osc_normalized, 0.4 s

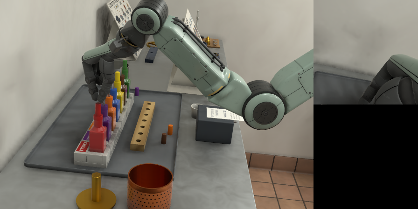R 788 10 198, 4 -2 -100, 86 -50 5, 0, tips 20 46 149, 22 64 151, 8 52 90, -14 49 79. Base. Camera 567 943 594, 7 -91 -40, -99 -10 6

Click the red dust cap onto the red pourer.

[0.001, 0.000, -0.025, 0.000, 0.000, 0.000, 1.00, 0.000, 0.030, -0.010, 0.002, -0.042, -0.010, 0.003, -0.003, -0.020, 0.000, -0.001, -0.018, 0.000, 0.000, 0.000]
